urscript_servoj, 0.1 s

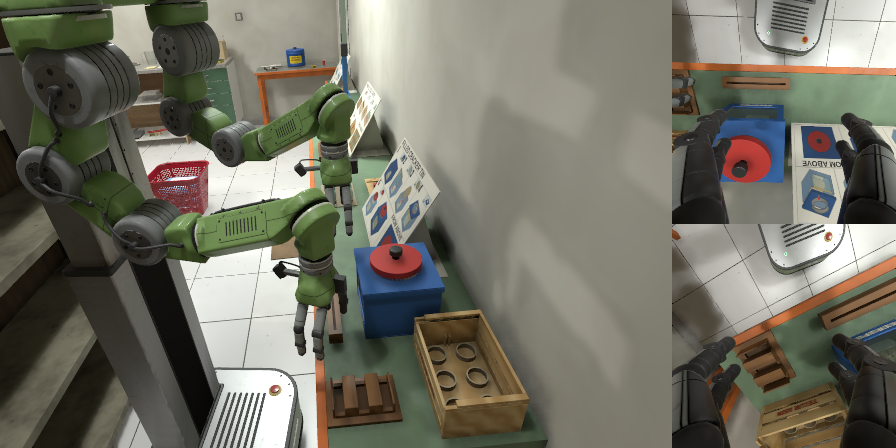R joints 6 -35 67 73 48 -131 -31, 408 -230 130, 1 0 -100, 30 95 0, 108, tips 18 -62 146, 18 62 147, -18 62 147, -18 -62 147. L joints -26 -20 76 62 105 165 49, 429 24 241, 0 0 -100, -13 99 0, 126, tips 18 72 147, 18 -72 147, -18 -72 147, -18 72 146. Torso joints 817. Base. Camera 504 -793 699, -9 86 -51, 100 6 -6
servoj([0.0984, -0.6139, 1.1628, 1.2736, 0.8321, -2.2848, -0.5354]) # right
rq_move(37) # right
set_thumb([0.018, -0.062, 0.146]) # right
set_index([0.018, 0.062, 0.147]) # right
set_middle([-0.018, 0.062, 0.147]) # right
set_ring([-0.018, -0.062, 0.147]) # right
servoj([-0.4617, -0.3442, 1.3208, 1.0862, 1.8290, 2.8795, 0.8520]) # left
rq_move(0) # left
set_thumb([0.018, 0.072, 0.147]) # left
set_index([0.018, -0.072, 0.147]) # left
set_middle([-0.018, -0.072, 0.147]) # left
set_ring([-0.018, 0.072, 0.146]) # left
set_torso([0.817])
set_base([0.000, 0.000, 0.0000])

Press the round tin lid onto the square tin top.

servoj([0.0986, -0.6156, 1.1632, 1.2754, 0.8319, -2.2847, -0.5357]) # right
set_middle([-0.018, 0.061, 0.147]) # right
servoj([-0.4624, -0.3464, 1.3223, 1.0848, 1.8283, 2.8802, 0.8517]) # left
rq_move(1) # left
set_base([0.000, 0.000, -0.0001])
